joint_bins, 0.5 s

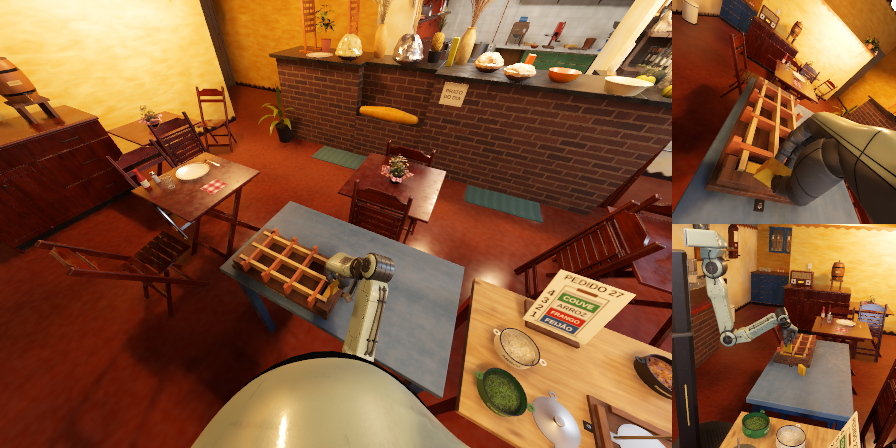R joints 25 5 119 35 -100 -47, 520 -63 155, 4 3 -100, 80 59 6, 16, tips 20 38 148, 30 72 150, 8 72 150, -14 51 68. Torso joints 745. Base. Head -7 46. Camera 110 -10 887, 69 -8 -72, -12 -99 0

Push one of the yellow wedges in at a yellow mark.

110 145 98 143 119 92 2 128 128 128 128 128 128 128 128 128 128 128 128 128 128 128 128 128 128
